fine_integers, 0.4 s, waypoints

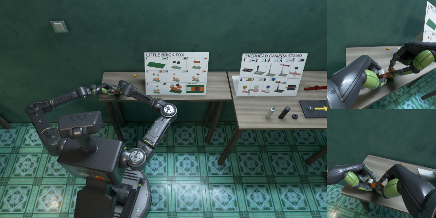R 550 67 831, -2 50 -87, 99 12 4, 2, tips 19 36 124, 16 61 125, 7 45 63, -10 43 56, -22 42 51. L 550 100 799, 7 -77 -64, -100 -6 -3, 3, tips 16 -35 124, 16 -61 125, 6 -45 63, -10 -43 56, -22 -42 50. Base. Camera -354 -431 2108, 54 10 -84, 19 -98 0
54967,6672,83107,-18022,-20532,-5281,163,1879,3629,12401,1587,6071,12516,682,4512,6283,-1031,4268,5576,-2204,4155,5064,55021,10020,79931,17514,-16814,8562,284,1568,-3513,12419,1617,-6074,12525,636,-4520,6275,-995,-4260,5572,-2192,-4198,5049,0,0,0

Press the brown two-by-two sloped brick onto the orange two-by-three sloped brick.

55003,6645,82352,-18057,-20513,-5198,0,1874,5930,11502,1940,3786,11558,679,4518,6281,-1044,4286,5556,-2166,4156,5056,55075,10056,79955,17519,-16805,8573,0,1776,-4767,12027,1745,-4755,12072,629,-4474,6300,-1008,-4285,5568,-2153,-4200,5038,-4,8,1
